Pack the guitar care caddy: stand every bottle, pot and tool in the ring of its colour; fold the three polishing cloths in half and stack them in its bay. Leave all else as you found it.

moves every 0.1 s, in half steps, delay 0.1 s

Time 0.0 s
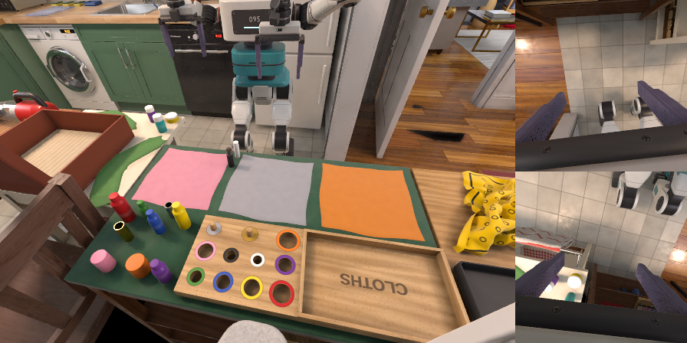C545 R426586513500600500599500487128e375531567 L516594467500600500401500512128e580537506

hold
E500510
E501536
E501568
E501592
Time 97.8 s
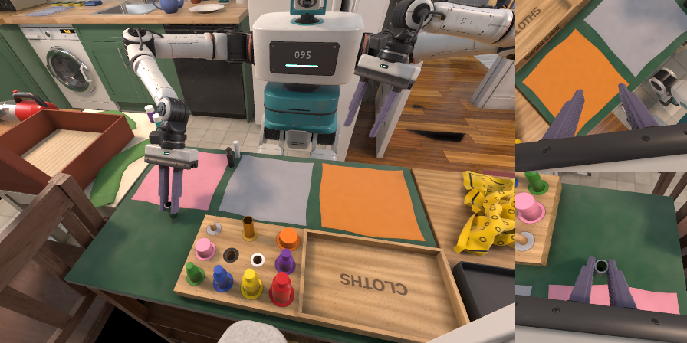C545 R432632348484582445404499527022e408556448 L564597383475594477433500574062e654549402

hold
hold
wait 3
R500492500
R500480500
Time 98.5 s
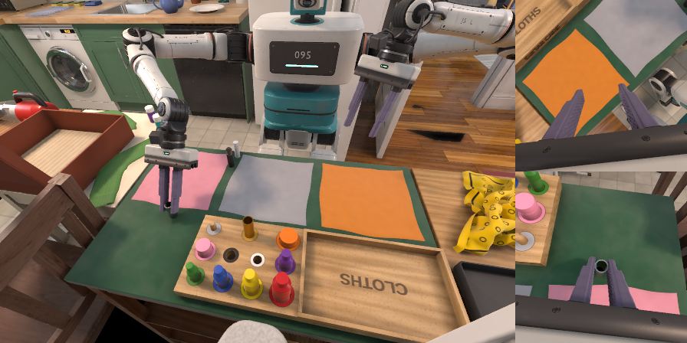C545 R432631348484582445404499527021e408556448 L564597383475594477433500574062e654549402

R500458500
R500442500
R506428499
R515426493e508470498
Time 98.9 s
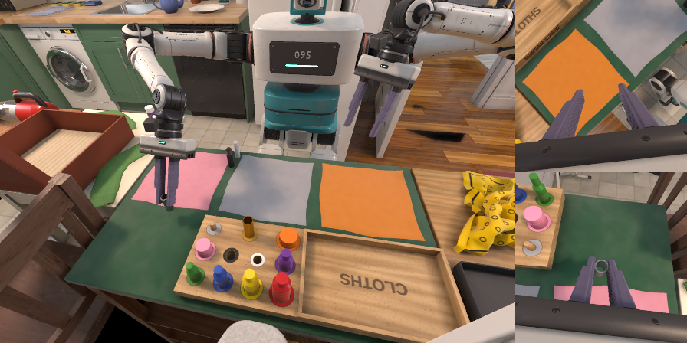C545 R433621348484582445404500527021e408554450 L564597383475594477433500574062e654549402

R537444481502498500500e519466475
R558468468e528472454
R571486463500498500500e534480445
R575496462500496500500e540484442
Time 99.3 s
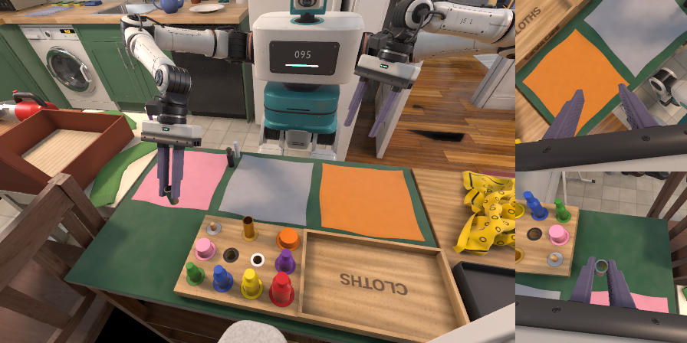C545 R442611342485582445403500526021e412547444 L564598383475594477433500574062e654549402

R575498462498496499500e542486443
R575498462498496499500
R566504466
R551512474500498500500
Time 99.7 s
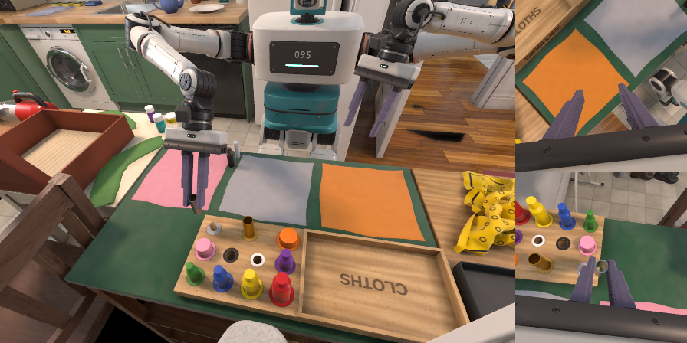C545 R459610334487582445403500524021e421544432 L564597383475594477433500574062e654549402

R531522485
R515528493
R503524497
R500514500
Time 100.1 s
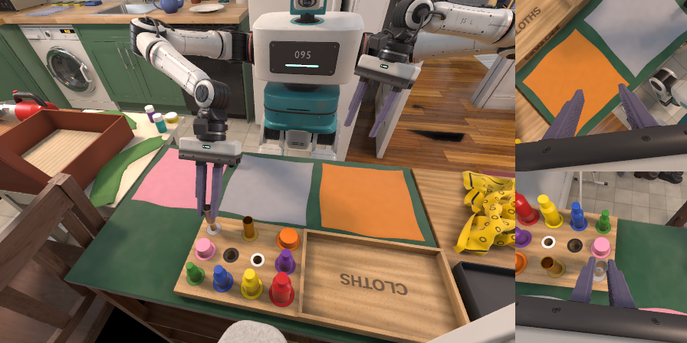C545 R464616331487582445403500523021e426546425 L564597383475594477433500574062e654549402

R500508502
hold
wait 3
R500502498
R500504498
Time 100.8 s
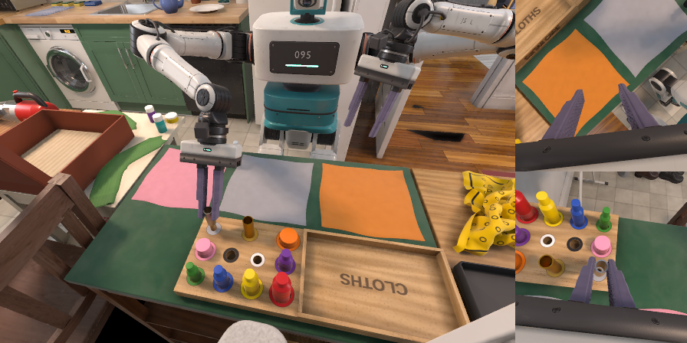C545 R464617331487582444403500523021e426547425 L564597383475594477433500574062e654549402

R500504500
R498506500
R498508500
R500510500
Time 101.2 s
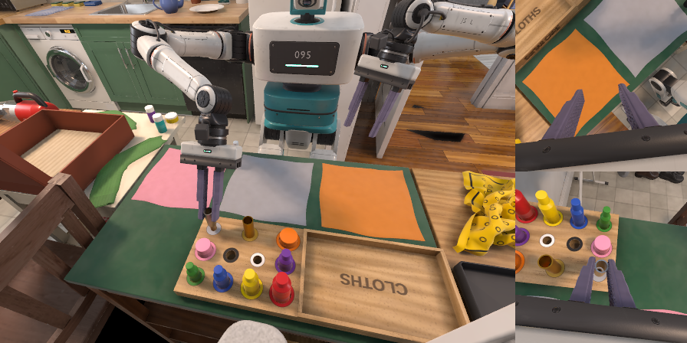C545 R464618331487582444403500523021e426547425 L564597383475594477433500574062e654549402

R500510500
R500510500
R500510500
R500510500
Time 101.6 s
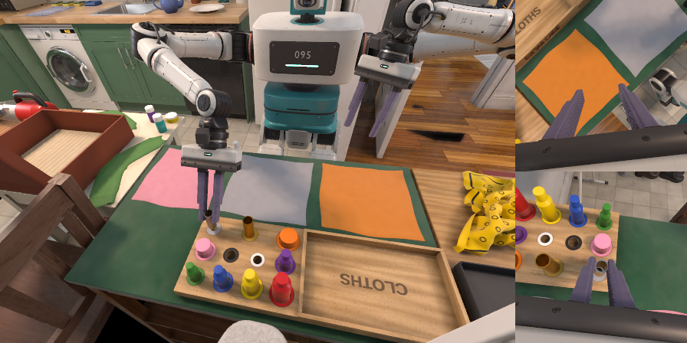C545 R464620331487582444403500523021e426548424 L564597383475594477433500574062e654549402

R500510500
R500510500
R502510500
R500510500
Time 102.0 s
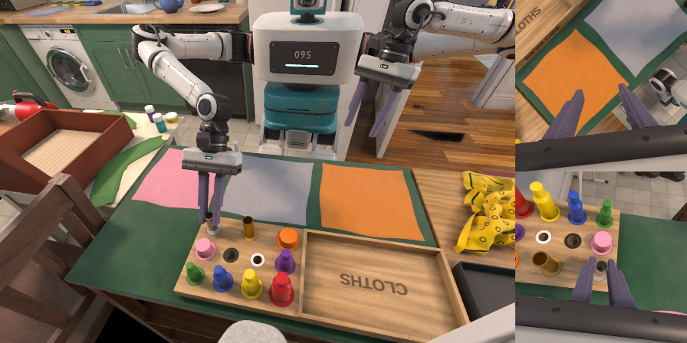C545 R464623331487582444403500523021e426549424 L564597383475594477433500574062e654549402

R500510500
hold
R500506502
hold
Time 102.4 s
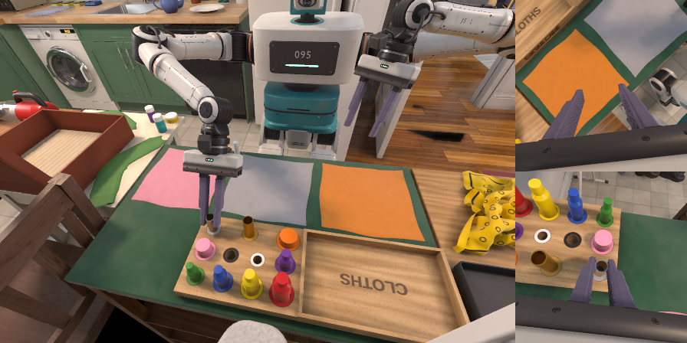C545 R464624331487582444403500523021e426550423 L564597383475594477433500574062e654549402

hold
R500500500500500500500
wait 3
R500500500500500500515
hold
hold
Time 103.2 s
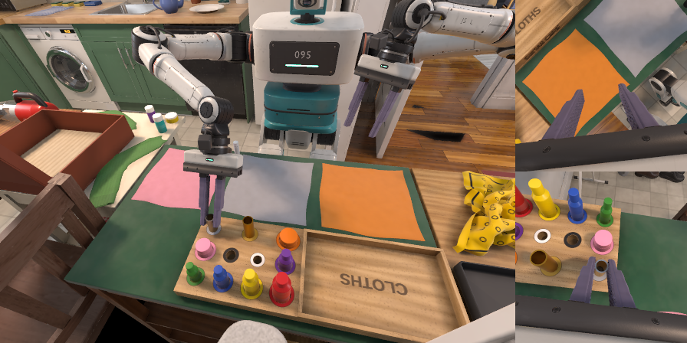C545 R464624331487582444403500523021e426550424 L564597383475594477433500574062e654549402

hold
hold
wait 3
R500496502 L491502504500502500497
R501490506 L479504507499504502495
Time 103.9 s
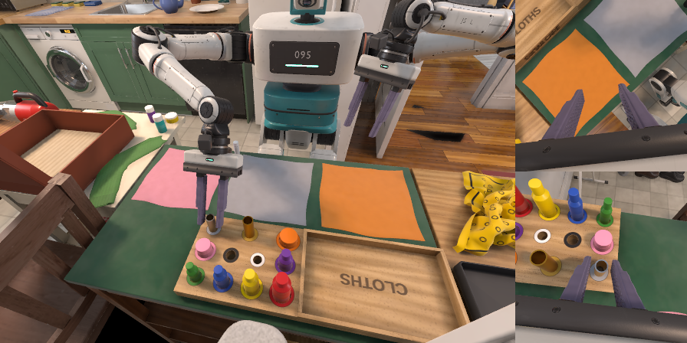C545 R464624331487582444403500523036e426550424 L564597383475594477433500574062e654549402

R502478510502500500500 L462506513499506502500
R503468514 L447510518497510503497
R502462518500498500500 L430514524497512505500
R499460521500498500503 L422514528497514507497
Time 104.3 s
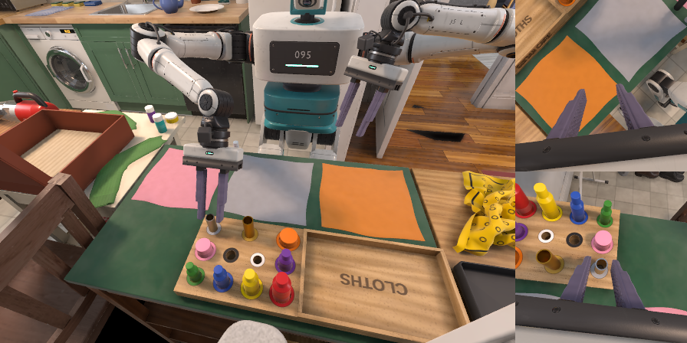C545 R465619333487582444403500523036e425548425 L556599386473593477437501578055e649546397

R491460523500494500500 L418514529496514507500e433472458
R481468523500490500506 L418516529496514507500e427472461
R468478522500486500500 L419516531497516507500e424480464
R462490521502484500504 L419516531497516507495
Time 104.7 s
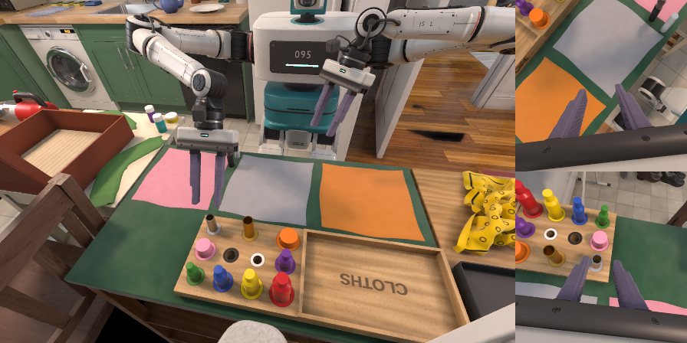C545 R463611338489582443402500518042e421545431 L538602392466591477445501584052e634540387

R459494520502482500500 L418514529497514507500
R459496520500482500504 L418514529497514507497
R457498520500482500500 L418514529496514507500
R457498520500482500503 L418514529496514507497e418494484
